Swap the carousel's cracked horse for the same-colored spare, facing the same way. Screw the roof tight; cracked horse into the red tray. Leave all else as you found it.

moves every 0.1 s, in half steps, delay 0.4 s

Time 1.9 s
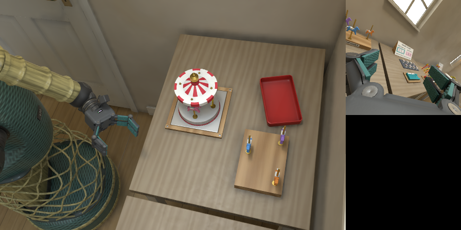C559 R425742368567509426432467435112e339631378

hold
R504498505503502501500
R511494511508502503500
R525488522517506508500
R536484534527510512500e506500437
R548480547535512516500e524508409
R557476552538514518500e540518400
R561472556543514519500e546522415
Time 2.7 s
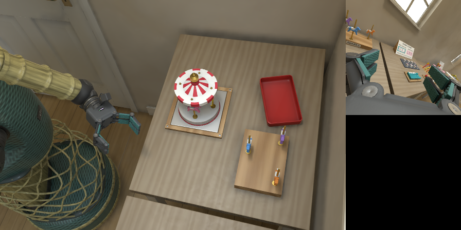C559 R427741370565514425432469434112e339631376

R565472561545516520500e549524436
R570468568549518523500
R574468571551518524500
R574468571551516522500
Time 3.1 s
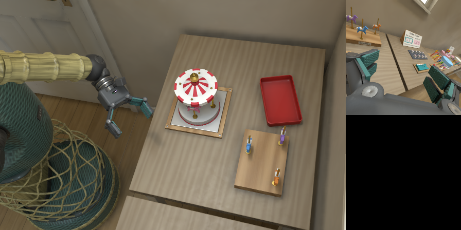C559 R438737380554541426428477434112e344633359

R573468569551518522500
R574466571551518522500
R576468570551518524500
R572470567551518522500
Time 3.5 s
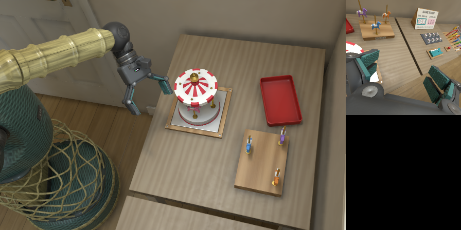C559 R453730395535573441422489439112e356639348

R567474565547516519500
R557480558542514517500
R545496544532512514500
R532510530524508509500
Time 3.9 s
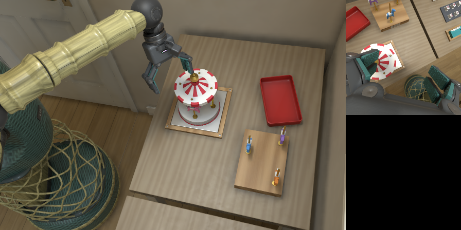C559 R467723408517592466416496446112e372649345

R516520517512504503500
R506522508505502502500
R500516504
R500512500
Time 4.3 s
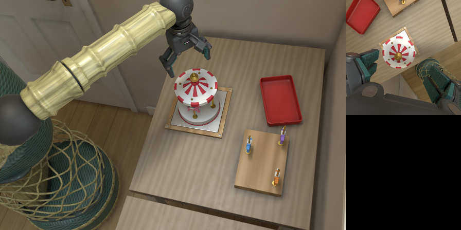C559 R480720421501600496410499455112e386660346

hold
hold
R499500503
hold
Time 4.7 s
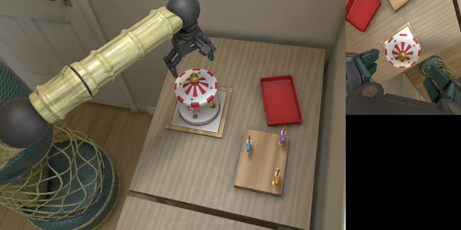C559 R482724422500600500410500457112e389663346

hold
hold
R500506500500500500460
R500516500500500500460
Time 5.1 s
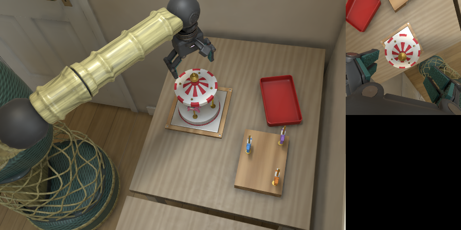C559 R482724422500600500410500457112e389664345

R503532501500500500460
R505542502499500498460
R503544501499500498463
R501538502500500500500
R500532500
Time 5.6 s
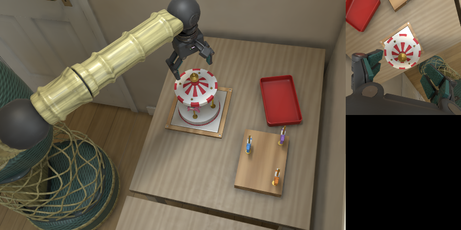C559 R482727422500600500410500456090e390664345

R501526502
R499518503
R498510501
hold
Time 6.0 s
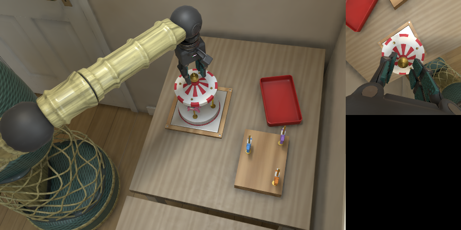C559 R482735422500600500410500456042e392666344

hold
R501498502500500500460
R501498502500500500460
R500500500500500500460
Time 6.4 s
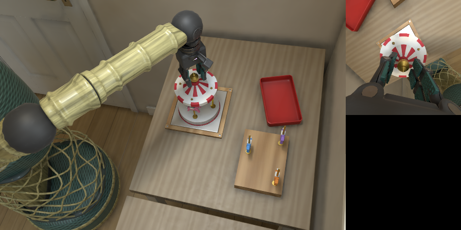C559 R482739423500600500410500456042e393667344

hold
hold
hold
R500500500500458500500
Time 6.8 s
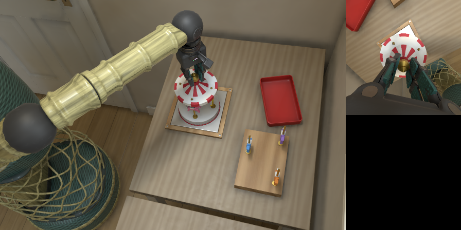C559 R483739423500600500410500456025e393667344

R500500500502414499500
R499500498502398499500
R499498498502398499500
R500498500504396498500
R500498500504398498500
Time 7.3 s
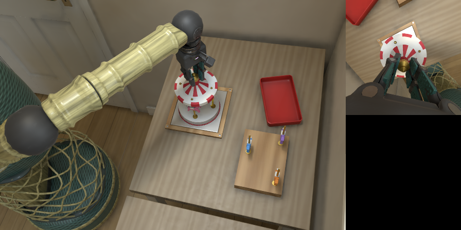C559 R483739423500600500421500438025e393668343

R500498500504398498500
R499498498504398498500
R499498498504400498500
R499498498504398500500
